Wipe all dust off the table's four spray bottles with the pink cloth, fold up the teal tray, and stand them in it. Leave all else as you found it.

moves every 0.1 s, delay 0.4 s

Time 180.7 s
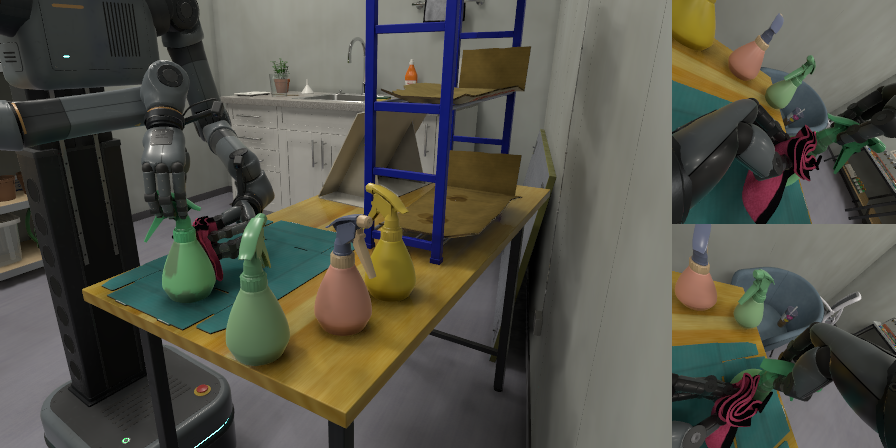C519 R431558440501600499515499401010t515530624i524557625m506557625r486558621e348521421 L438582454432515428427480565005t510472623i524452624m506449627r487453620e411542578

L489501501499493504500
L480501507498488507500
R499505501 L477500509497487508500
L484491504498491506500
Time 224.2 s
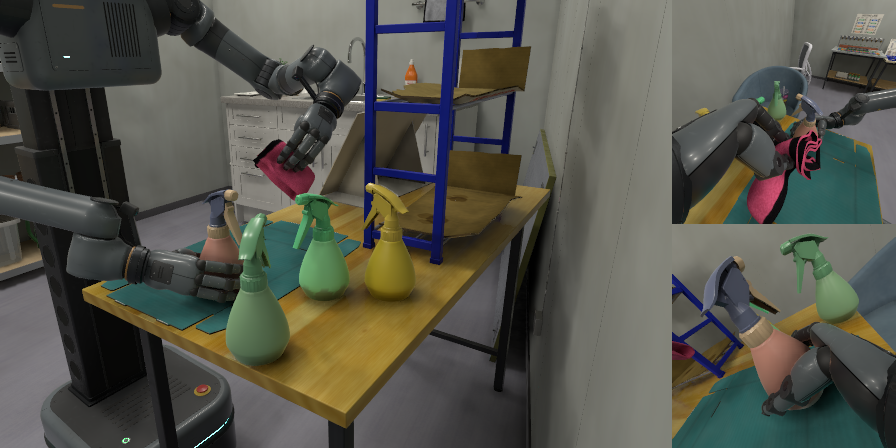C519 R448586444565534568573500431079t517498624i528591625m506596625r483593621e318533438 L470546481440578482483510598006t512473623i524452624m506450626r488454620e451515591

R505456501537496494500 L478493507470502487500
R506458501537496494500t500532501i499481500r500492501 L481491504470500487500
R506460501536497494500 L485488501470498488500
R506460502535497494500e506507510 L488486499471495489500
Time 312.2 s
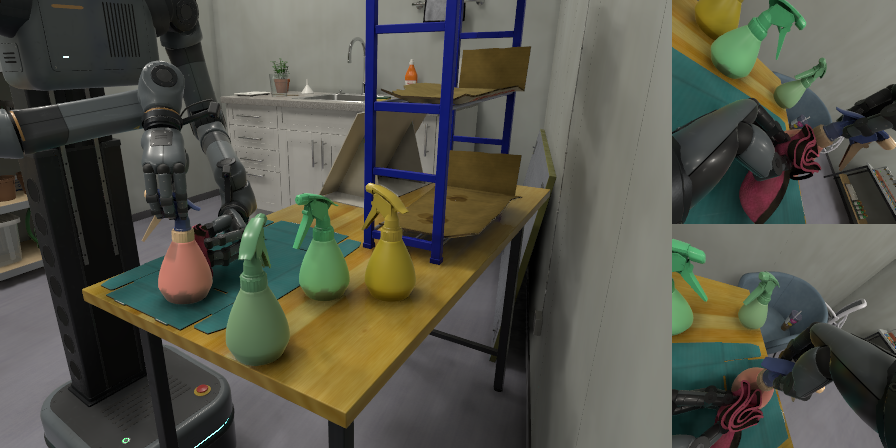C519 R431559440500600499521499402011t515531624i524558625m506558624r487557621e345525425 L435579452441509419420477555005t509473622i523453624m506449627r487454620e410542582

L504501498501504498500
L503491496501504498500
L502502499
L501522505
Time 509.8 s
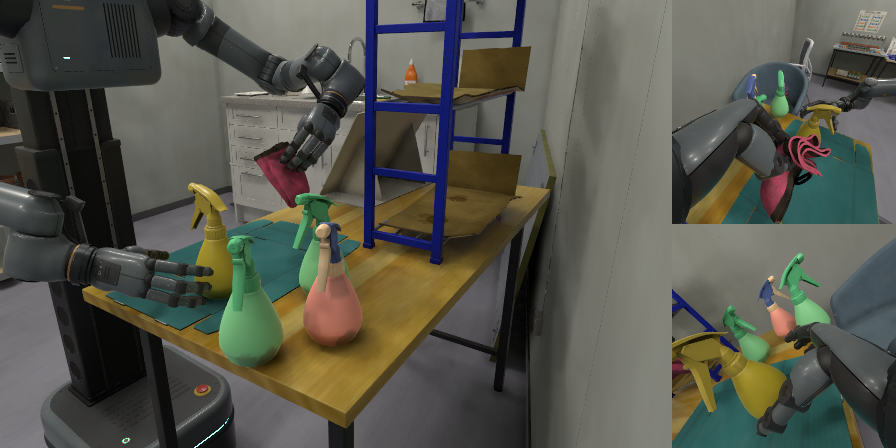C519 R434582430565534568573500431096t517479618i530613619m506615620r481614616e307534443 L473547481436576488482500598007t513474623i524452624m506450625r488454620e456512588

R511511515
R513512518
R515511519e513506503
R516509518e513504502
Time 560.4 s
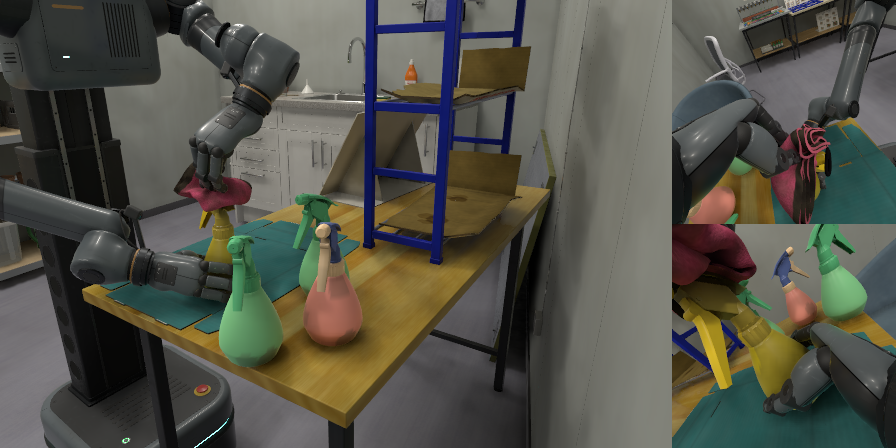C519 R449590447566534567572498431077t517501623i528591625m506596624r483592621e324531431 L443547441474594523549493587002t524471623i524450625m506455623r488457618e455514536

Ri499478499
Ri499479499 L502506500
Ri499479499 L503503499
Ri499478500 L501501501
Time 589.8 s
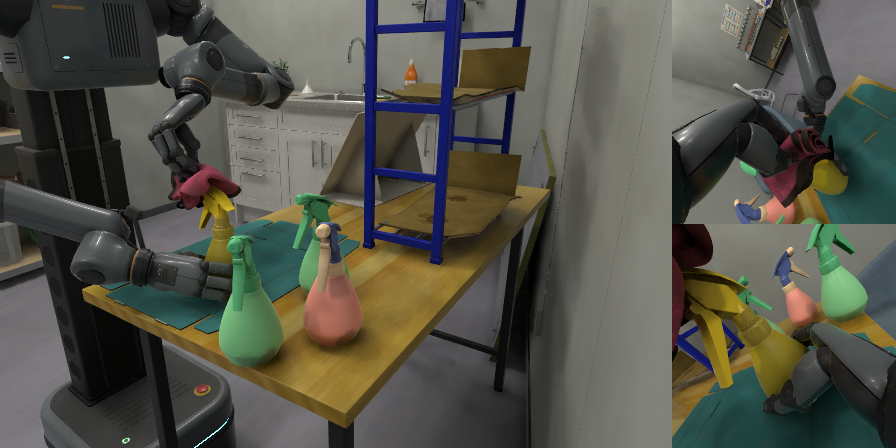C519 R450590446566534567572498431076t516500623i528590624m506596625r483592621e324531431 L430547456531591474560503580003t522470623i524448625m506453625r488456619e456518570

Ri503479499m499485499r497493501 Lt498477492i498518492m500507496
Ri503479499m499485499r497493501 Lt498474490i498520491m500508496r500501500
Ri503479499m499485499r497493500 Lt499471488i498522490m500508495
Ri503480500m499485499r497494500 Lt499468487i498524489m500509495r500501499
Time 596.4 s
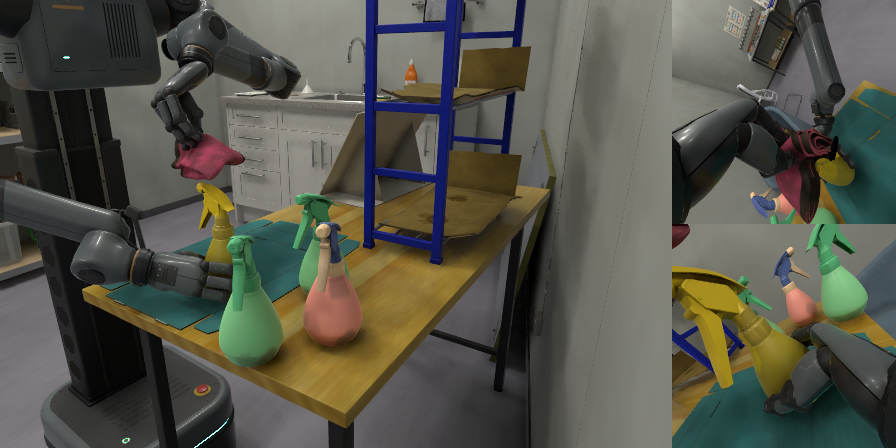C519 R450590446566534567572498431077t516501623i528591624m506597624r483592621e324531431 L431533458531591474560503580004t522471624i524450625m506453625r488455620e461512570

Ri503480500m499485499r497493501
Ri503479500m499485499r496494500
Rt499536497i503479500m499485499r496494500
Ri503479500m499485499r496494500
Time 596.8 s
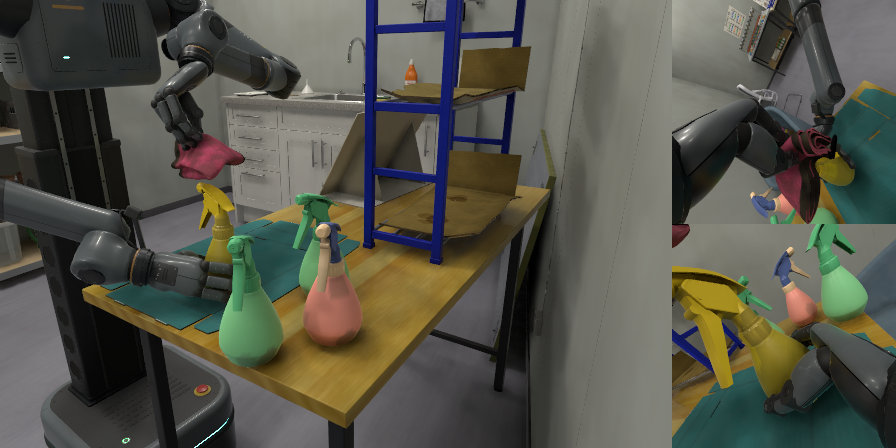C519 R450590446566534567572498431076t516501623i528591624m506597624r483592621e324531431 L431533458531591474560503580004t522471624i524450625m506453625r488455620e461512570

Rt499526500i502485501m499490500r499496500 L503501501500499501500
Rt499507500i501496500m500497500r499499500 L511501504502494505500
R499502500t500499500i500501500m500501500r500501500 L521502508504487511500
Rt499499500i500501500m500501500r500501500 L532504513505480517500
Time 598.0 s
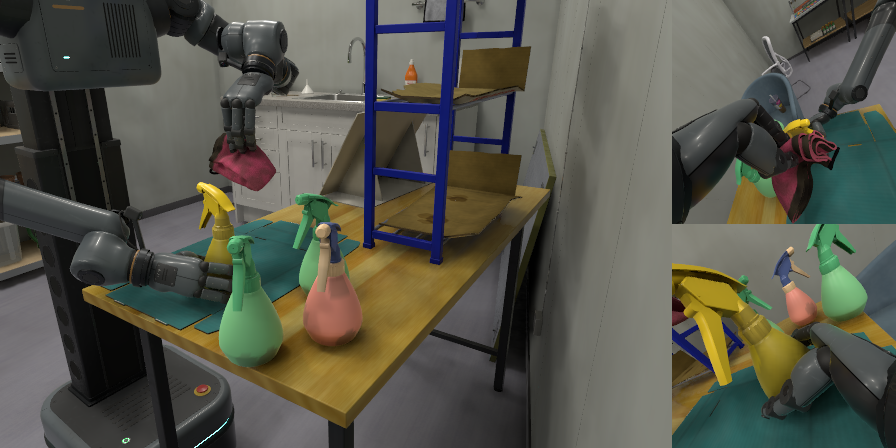C519 R449591446566534567572497431095t516491623i529601624m506605624r483599621e323531431 L454539471480598496510506599004t520473624i524451625m506453625r488455620e458511584

R500499499i500499500m500497502 L525513512501491516500t502467487i498521490m500509495r500502499
R497498497 L512506506501495508500t503464484i498522488m500510494
R493497493r500499500 Li498522489
R488496489r501494503 Lt502471489i499518491m500508495r500499500
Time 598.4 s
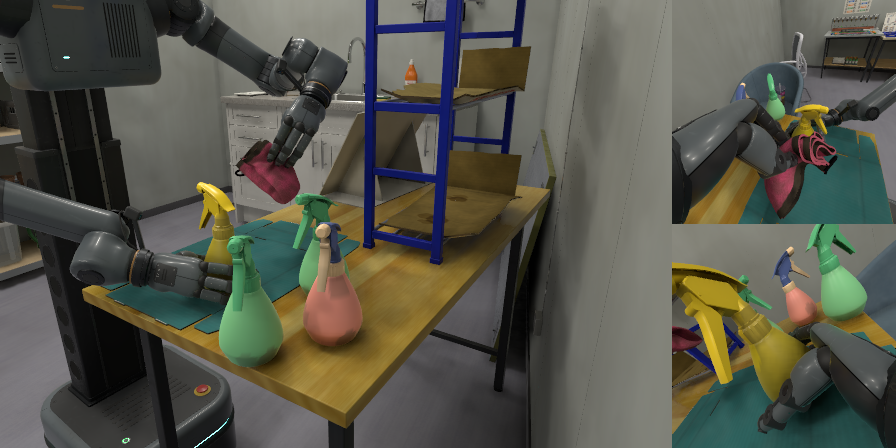C519 R449591447566534567572497431096t516482619i530612621m506615620r481615617e323531431 L469546478445583491488502599004t519472624i524451625m506453624r488455620e456512587

R484494485r501493503 Lt501479493i499514494m500506497r500498501
R480490480 Lt500483495i499512495m500505498
R478484477
R477476476
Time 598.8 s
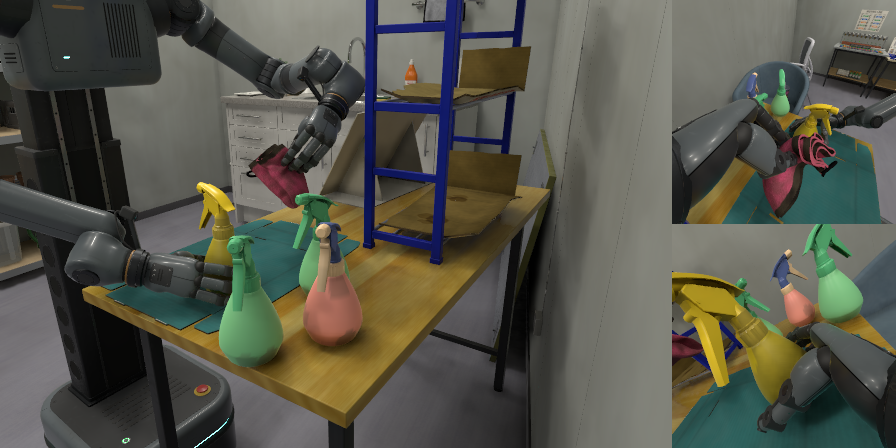C519 R447590444566534567572497431096t517482619i530611621m506612622r481619615e322530430 L473548480437576488482500598003t518471623i524450625m506453624r488457619e455514586

R478470479
R483468483
R488472488
R494483494
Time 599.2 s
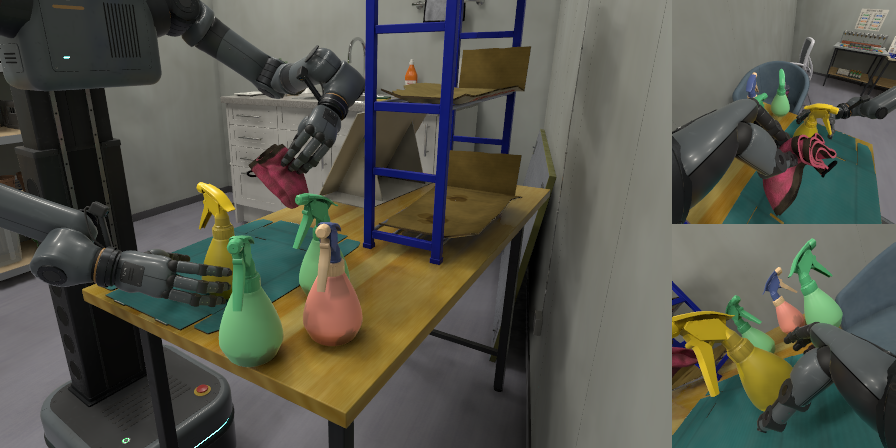C519 R439584435566534567572497431096t517482619i530611621m506612622r481613618e316522423 L473548480437577489482499598005t518472624i524450625m506452625r488455620e455514586

hold
hold
hold
hold
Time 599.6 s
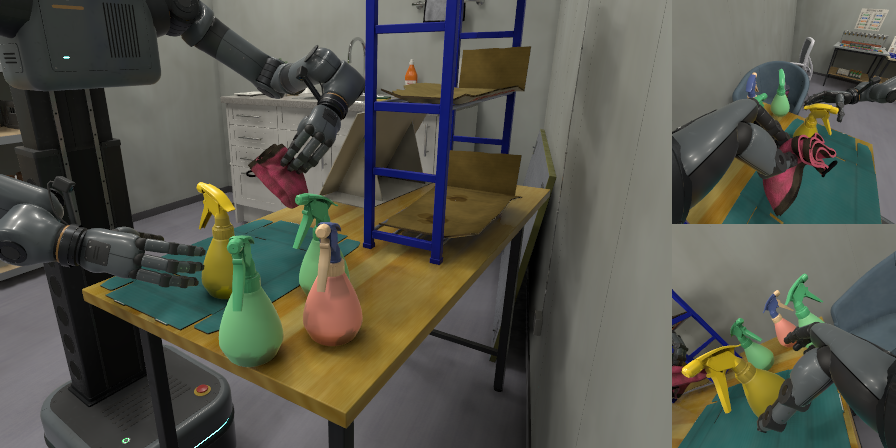C519 R431572429566534567572497431096t517482619i530611621m506612622r481613618e306511418 L473548480437577489482499598005t518472624i524450625m506452625r488455620e455514586

Rm500495501r500499501
Rt500502502i500498502m500474499r502480503
Rt500503503i500496503m500442479r505447492
Rt500505503i499494503m500442463r505433463
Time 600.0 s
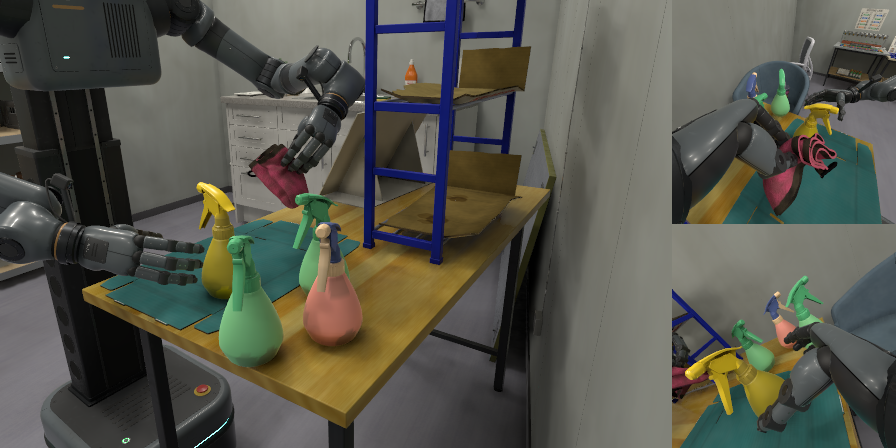C519 R432572429566534567572497431096t517482619i530611621m506612622r481613618e307511417 L473548480437577489482499598005t518472624i524450625m506452625r488455620e455514587

Rm500463457r503451452
Rm500487472r501480462
hold
Rm500499496r500499493
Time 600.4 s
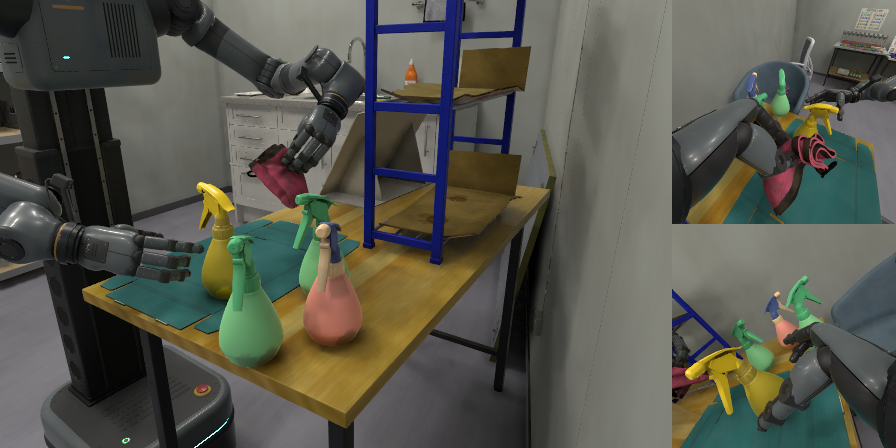C519 R432572429566534567572497431081t517485621i529607623m506557604r486559608e307511417 L473548480437577489482499598005t518472624i524450625m506452625r488455620e455513587

Rr500501495
hold
hold
hold
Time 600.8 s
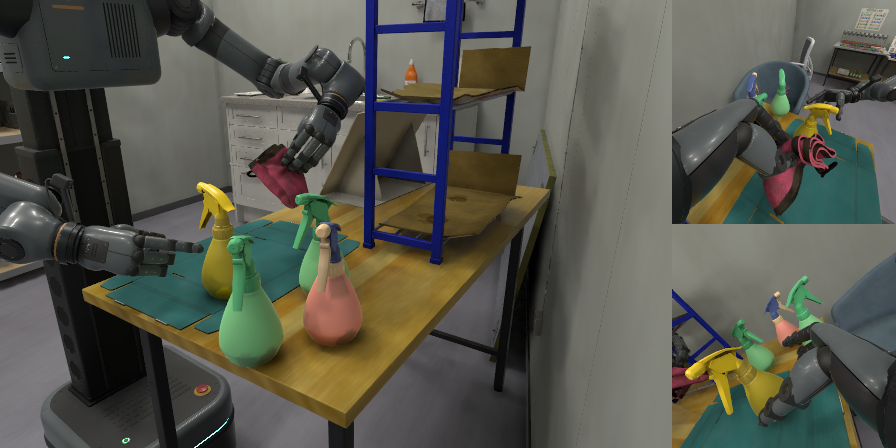C519 R432572429566534567572497431071t517487622i529605624m506544576r487539571e307511417 L473548480437577489482499598005t518472624i524450625m506452625r488455620e455513587

hold
R502488501495498504500t500509502i500497501
R505473504488494508500t499514501i499492501
R505459506482491512500t500516501i499489501e480528536
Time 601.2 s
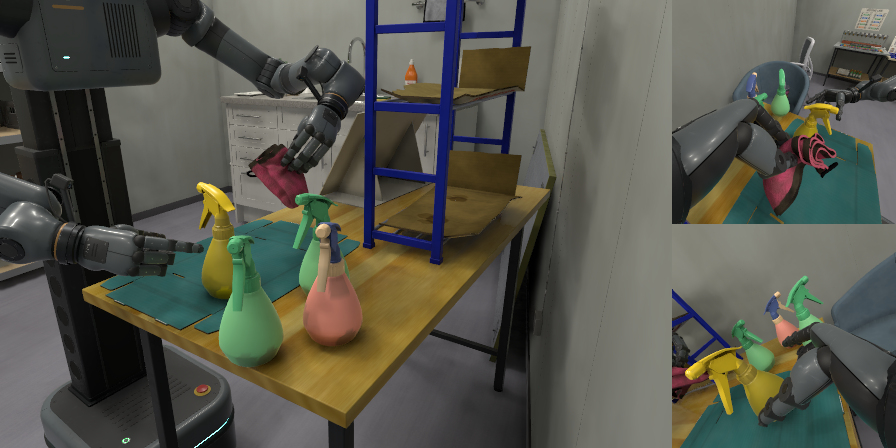C519 R432572429566534567572497431071t517487622i529605624m506544575r487540567e307511417 L473548480437577489482499598005t518472624i524450625m506452625r488455620e455514587

R504449503476490516500t500512500i499488500e492518522
R505445501474490517500t500512500i499489500
R507446502475490516500t500513500i499489500
R504452503479488509500t500512500i499488500
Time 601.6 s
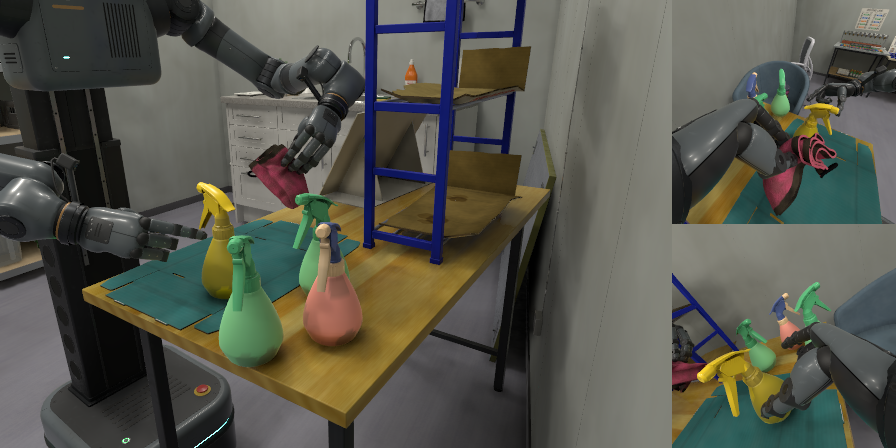C519 R433562430556551566578495437053t517500624i528597625m506544575r487540567e300518426 L473548480437577489482499598005t518472624i524450625m506452625r488455620e455513586

R500456504484485500500t500503500i499489500
R495463505492482490500t500501500i500495500
R491469505498479482500i500495500e484468490
R490478505500479479500t500501500e485477496
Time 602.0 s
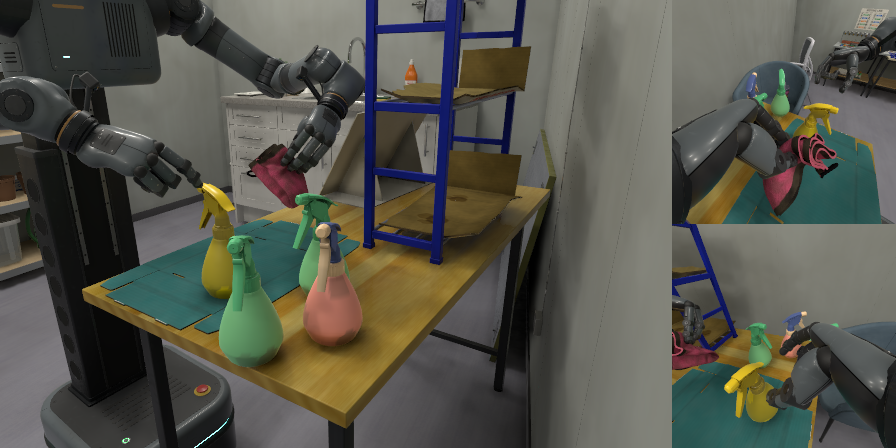C519 R434543431536579549586492450034t517513624i527584625m506544575r487540567e303515423 L473548480437577489482499598005t518472624i524450625m506452625r488455620e455513586

R493485505498479479500t500499500i500499500e492503505
R496494509494479481500t500508499i499491498m500500499r500500499e502528514
R498502515487478484500t500501500i500498500m500499500r500499500
R500512520479478488500t500508499i499493499m500500499r500500499
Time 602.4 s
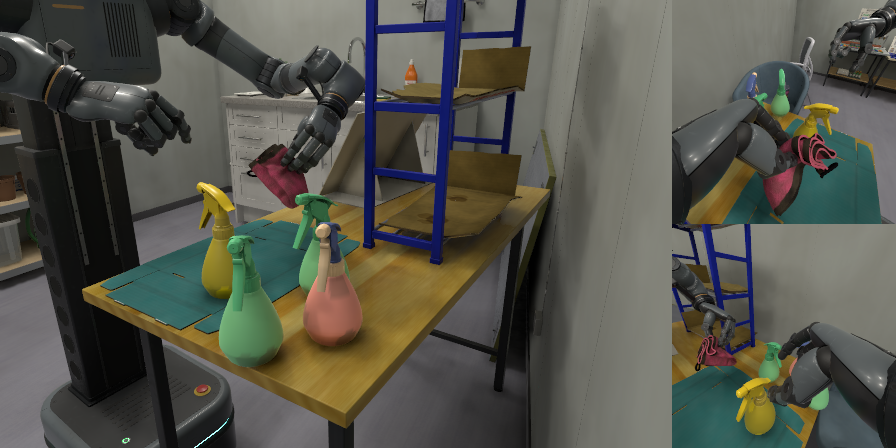C519 R431527433537578551593468481027t517516624i526575625m506544575r487540567e300500415 L473548480437577489482500598005t518472624i524450625m506452625r488455620e455513586

R502521524472480491500t500499501i501504501m500500501r500500501
R504526526468481492500t500499500
R504527528467482493500
R503525525470485494500i500502500
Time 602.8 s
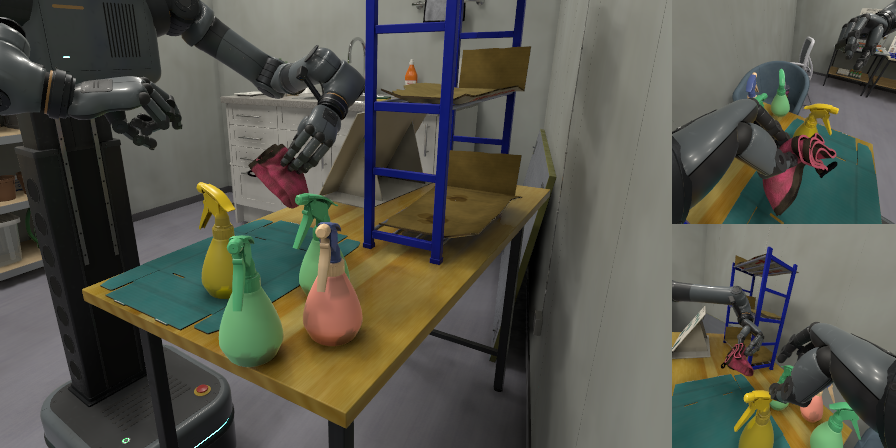C519 R430528439539579548583448518020t517520623i526570625m506543575r487540566e303509418 L473548480437577489482499598005t518472624i524450625m506452625r488455620e455513586

R502519520477488495500 L500500500
R501512512485492497500
R501505505
hold
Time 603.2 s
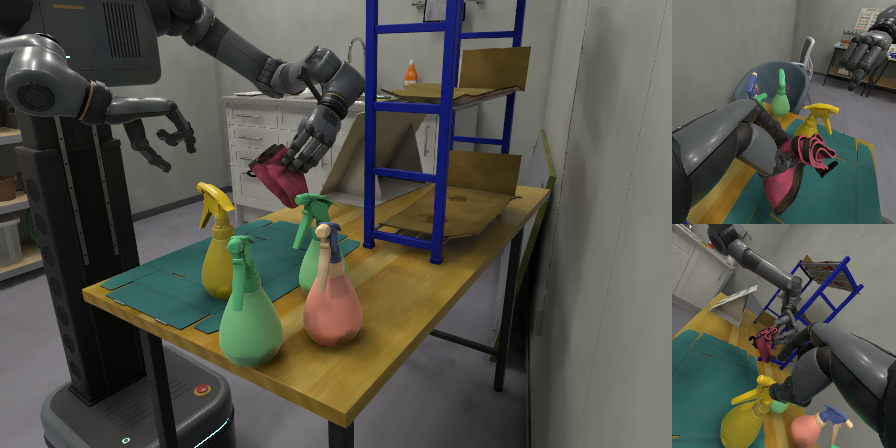C519 R431538448539590521569456558023t517519623i526573625m506544575r487540567e307510417 L473548480437577489482499598005t518472624i524450625m506452625r488455620e455513586

hold
hold
hold
hold
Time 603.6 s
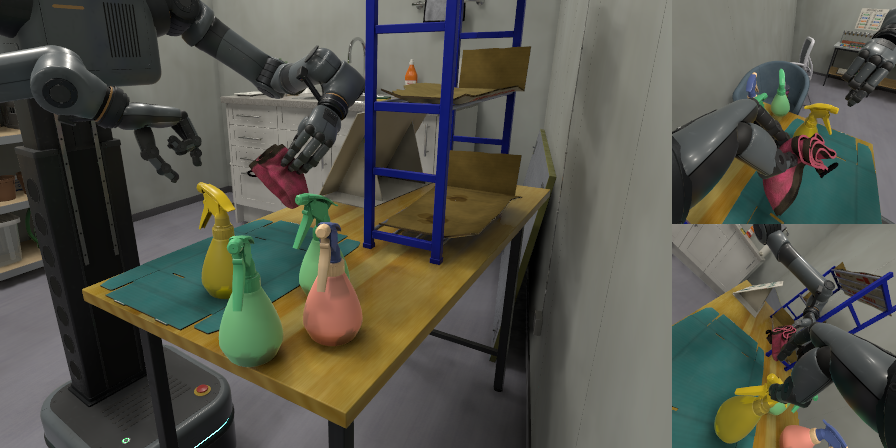C519 R432543452541591508562466571023t517519623i526574625m506544575r487540567e311511416 L473548480437577489482499598005t518472624i524450625m506452625r488455620e455513586

hold
hold
hold
hold
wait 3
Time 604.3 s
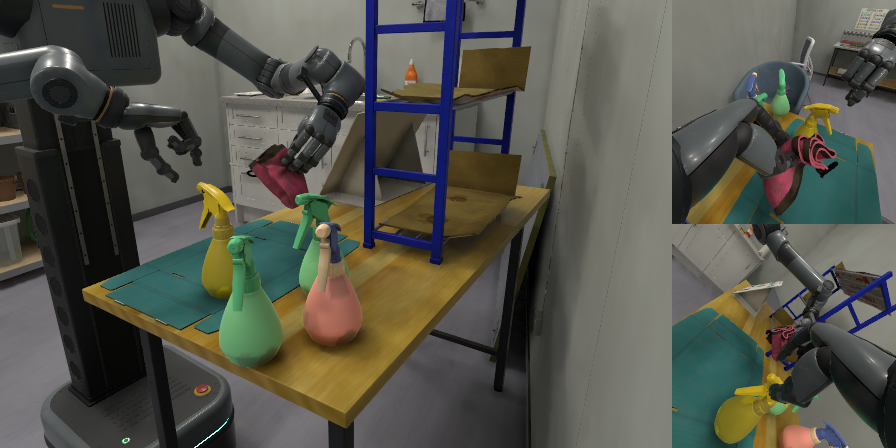C519 R432543452541591508562466571023t517519623i526574625m506544575r487540567e311511416 L473548480437577489482499598005t518472624i524450625m506452625r488455620e455513586

hold
hold
hold
hold
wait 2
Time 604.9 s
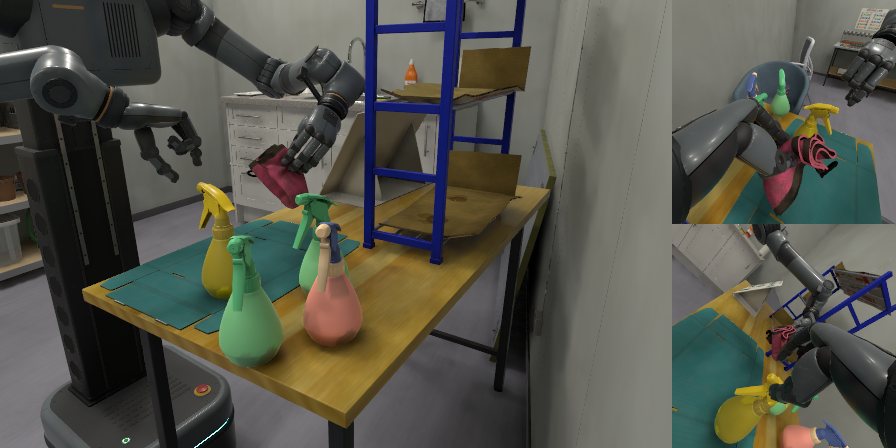C519 R432543452541591508562466571023t517519623i526574625m506544575r487540567e311511416 L473548480437577489482499598005t518472624i524450625m506452625r488455620e455513586

hold
hold
hold
hold
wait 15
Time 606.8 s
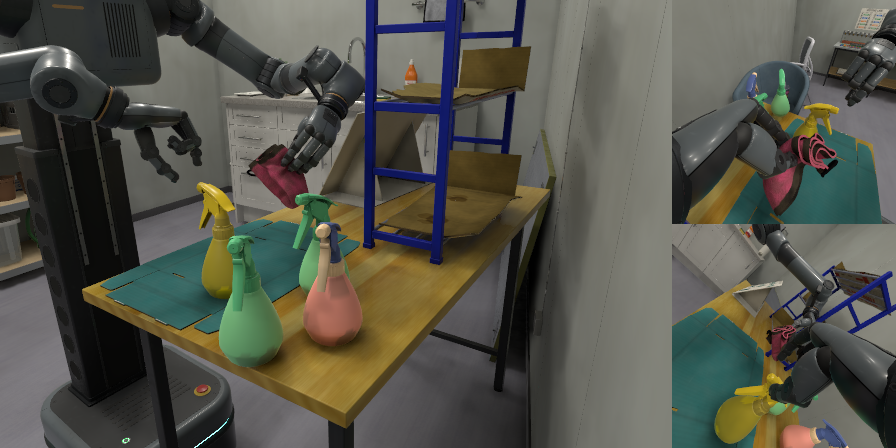C519 R432543452541591508562466571023t517519623i526574625m506544575r487540567e311511416 L473548480437577489482499598005t518472624i524450625m506452625r488455620e455513586

hold
R504501498t500501500i500499500
R509504496t500503500i500497500m500500499
R510509498t501513498i499487497m500500498r500500498
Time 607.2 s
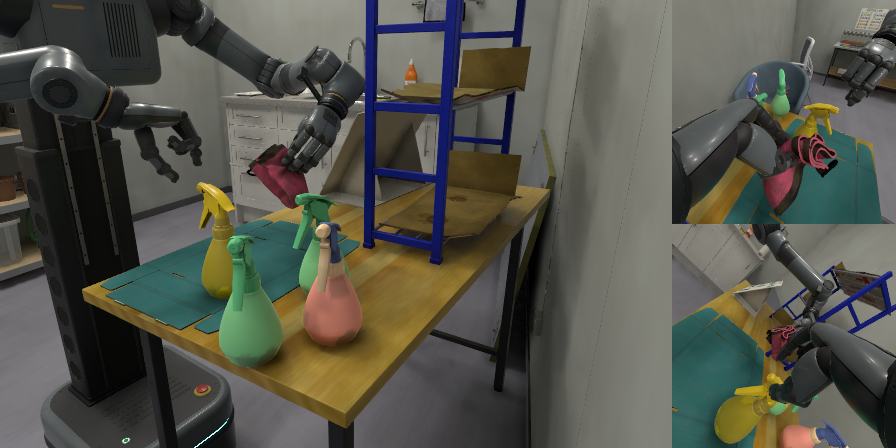C519 R432543452541591508562466571023t517519623i526574625m506544575r487540567e311511416 L473548480437577489482499598005t518472624i524450625m506452625r488455620e455513586

R509514500t500501500i500499500m500500499r500500499
R507514502t500511498i499490497m500500499r500500498
R505512502t499496501i500504501m500500501r500500501
R503509501
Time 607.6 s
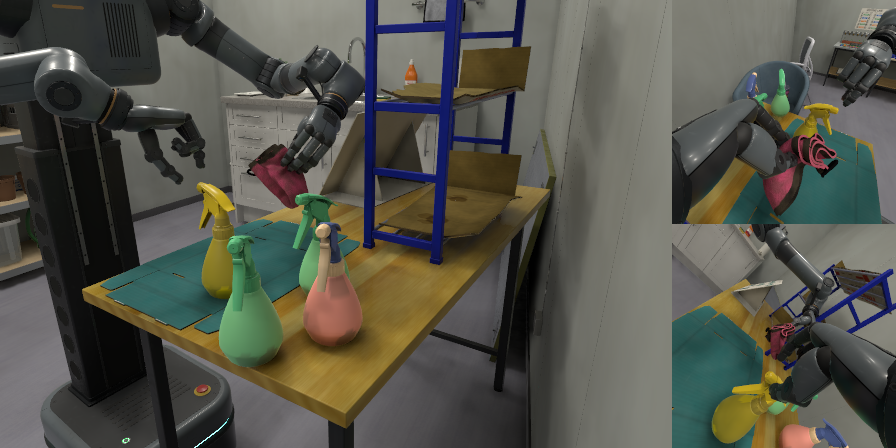C519 R434544451541591508562466571020t517521623i526572625m506544575r487540567e313511416 L473548480437577489482499598005t518472624i524450625m506452625r488455620e455513586

R502506500
hold
hold
hold
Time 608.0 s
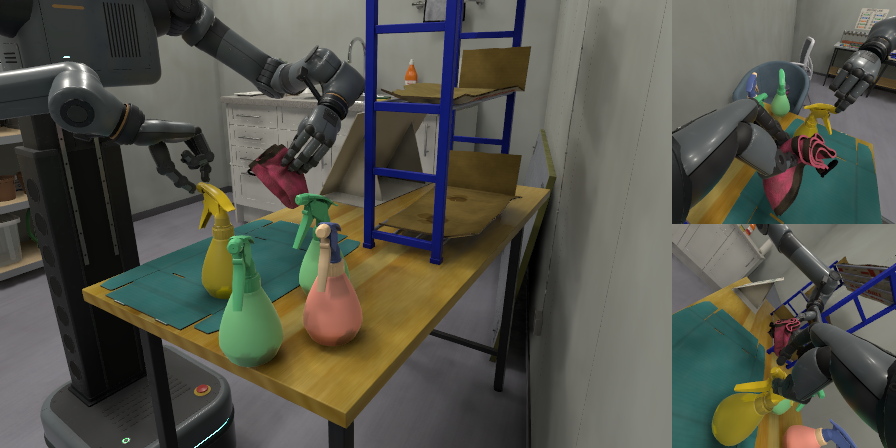C519 R437550451541591509562465571014t517525623i525567624m506544575r487540566e316515417 L473548480437577489482499598005t518472624i524450625m506452625r488455620e455513586

hold
hold
hold
hold
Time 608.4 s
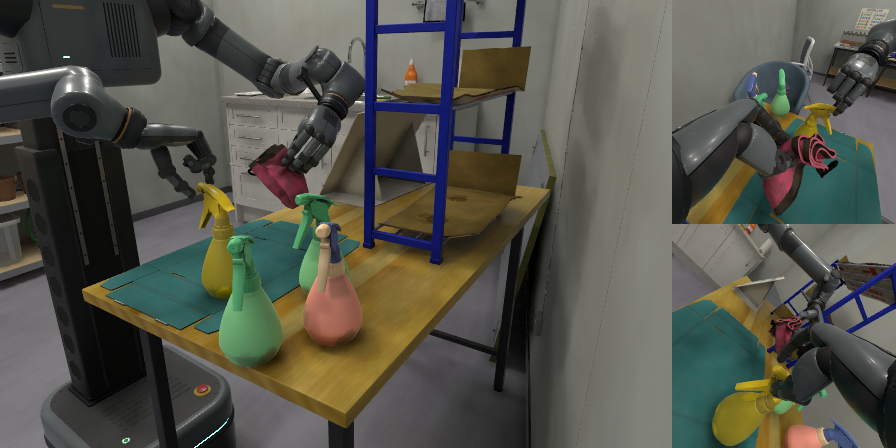C519 R438551452541591509562465571017t516523623i526569625m506544575r487540567e316515417 L473548480437577489482499598005t518472624i524450625m506452625r488455620e455513586

hold
R500500500
hold
hold
hold
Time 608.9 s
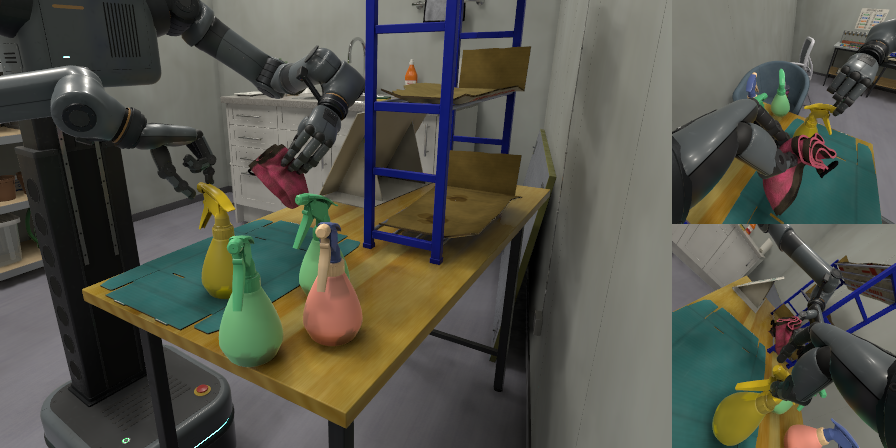C519 R438551452541591509562465571017t516523623i526569625m506544575r487540567e316515417 L473548480437577489482499598005t518472624i524450625m506452625r488455620e455513586

hold
hold
hold
hold
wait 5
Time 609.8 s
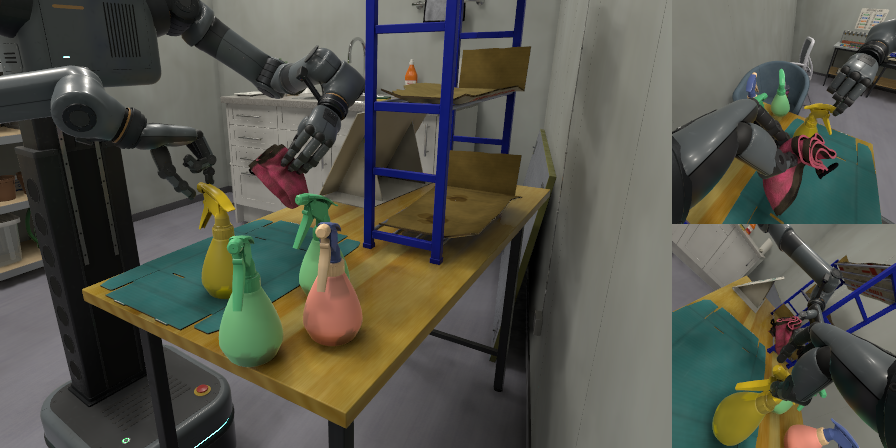C519 R438551451541591509562465571017t516523623i526569625m506544575r487540567e316515417 L473548480437577489482499598005t518472624i524450625m506452625r488455620e455513586

hold
hold
hold
hold
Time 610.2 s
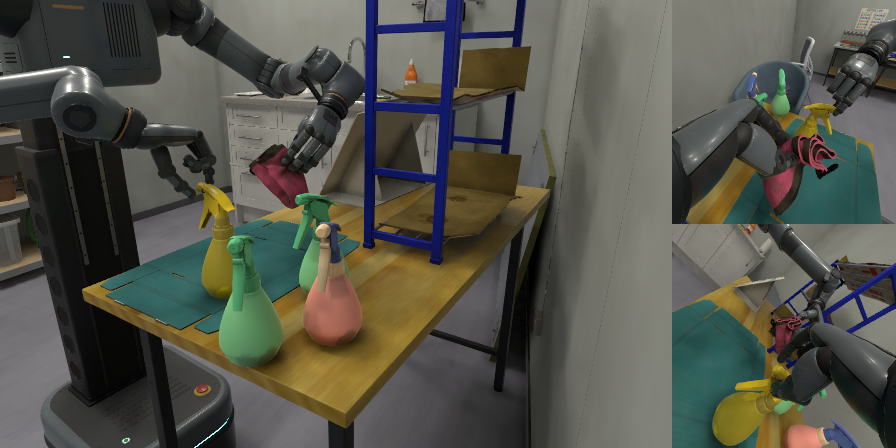C519 R438551451541591509562465571017t516523623i526569625m506544575r487540567e316515417 L473548480437577489482499598005t518472624i524450625m506452625r488455620e455513586

hold
hold
hold
hold
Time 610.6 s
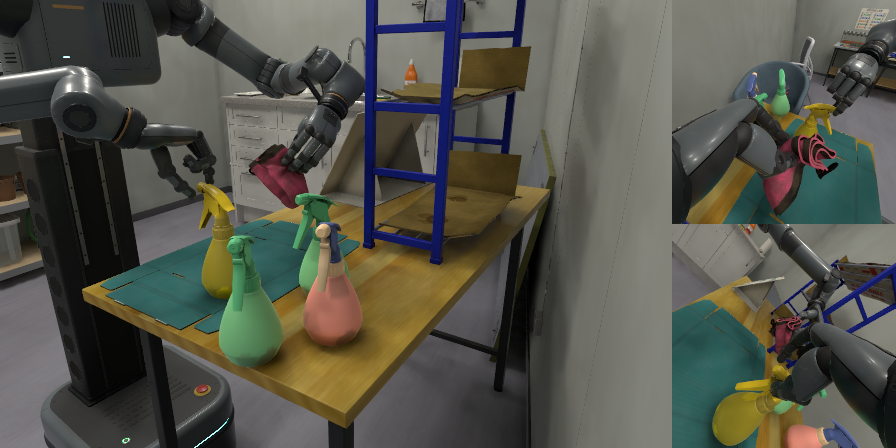C519 R438551451541591509562465571017t516523623i526569625m506544575r487540567e316515417 L473548480437577489482499598005t518472624i524450625m506452625r488455620e455513586

hold
hold
hold
hold
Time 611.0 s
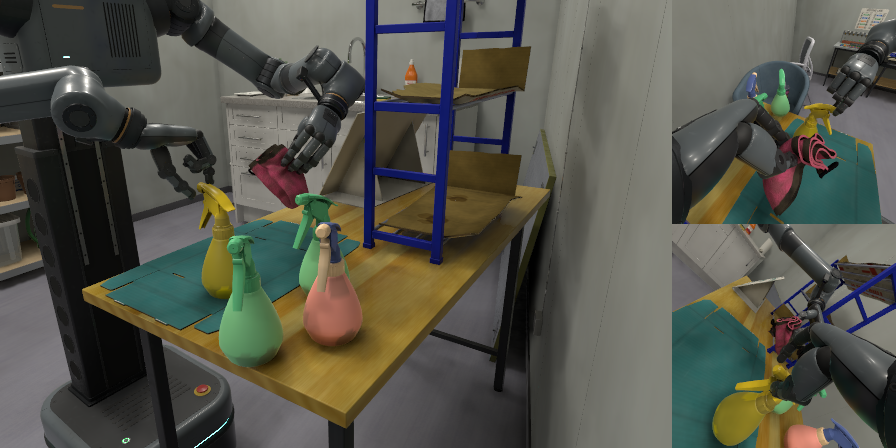C519 R438551451541591509562465571017t516523623i526569625m506544575r487540567e316515417 L473548480437577489482499598005t518472624i524450625m506452625r488455620e455513586

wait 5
Rt500502500
R501500499t500505500i499496500
Rt500505500
Rt500505500
Rt500504500i499496500
Rt500504500
Rt500504500i499496500
Rt500504500i500501500
Rt500504500
